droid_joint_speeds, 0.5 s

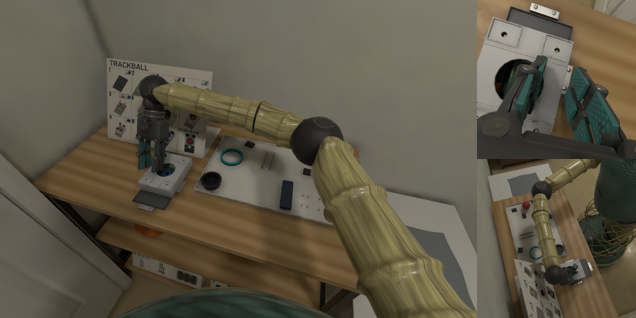R joints 87 -17 93 68 117 95 -93, 521 436 858, -52 0 -85, 1 100 -1, 36. Torso joints 517. Base. Camera 129 24 1369, 68 20 -70, 29 -96 0

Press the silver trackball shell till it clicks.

[0.15, 0.08, -0.04, 0.25, -0.19, -0.12, 0.13, 0.34, 0.000, 0.000, 0.000, 0.000]
